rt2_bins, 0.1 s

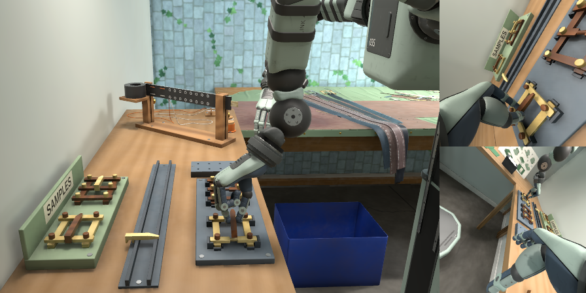R 328 -208 68, -1 0 -100, 36 93 -1, 81, tips 13 -10 103, 18 89 104, 3 90 105, -11 90 102. L 434 247 49, -2 21 -98, -99 -11 -1, 1, tips 12 -29 105, 14 -47 106, 6 -37 58, -8 -34 52. Base. Camera 440 859 399, 3 -94 -34, -100 -3 1

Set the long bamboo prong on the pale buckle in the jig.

0 128 128 128 128 128 128 0 128 128 128 128 128 128 128 128 128 128 128 128 128 128 128 128 128 128 255 128 128 128 128 128 128 128 128 128 128 128 128 128 128 128
